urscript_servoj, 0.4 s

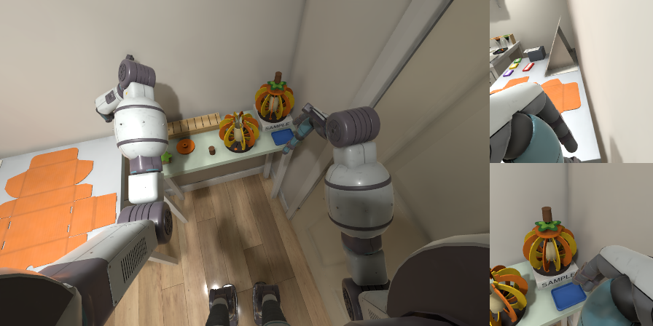R joints 10 13 1 133 15 -93 49, 537 -195 212, 12 46 -88, 88 -46 -12, 119, tips 21 -14 152, 30 130 154, 6 130 155. L joints 38 4 5 88 -45 -105 98, 713 447 166, 29 20 -94, 41 -91 -7, 1, tips 21 -43 153, 24 -73 155, 9 -54 93. Torso joints 554. Base. Camera 115 -4 758, 51 -3 -86, -6 -100 0
servoj([0.1776, 0.2245, 0.0097, 2.3264, 0.2679, -1.6188, 0.8585]) # right
rq_move(0) # right
set_thumb([0.021, -0.014, 0.152]) # right
set_index([0.030, 0.130, 0.154]) # right
set_middle([0.006, 0.130, 0.155]) # right
servoj([0.6561, 0.0758, 0.0795, 1.5380, -0.7869, -1.8400, 1.7116]) # left
rq_move(254) # left
set_thumb([0.021, -0.043, 0.153]) # left
set_index([0.024, -0.073, 0.155]) # left
set_middle([0.009, -0.054, 0.093]) # left
set_torso([0.554])
set_base([0.000, 0.000, 0.0000])

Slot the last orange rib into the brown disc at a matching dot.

servoj([0.1777, 0.2243, 0.0090, 2.3270, 0.2670, -1.6194, 0.8587]) # right
servoj([0.6502, 0.0715, 0.0870, 1.5151, -0.7955, -1.8186, 1.7503]) # left
set_middle([0.009, -0.054, 0.092]) # left
set_base([0.000, 0.000, -0.0001])
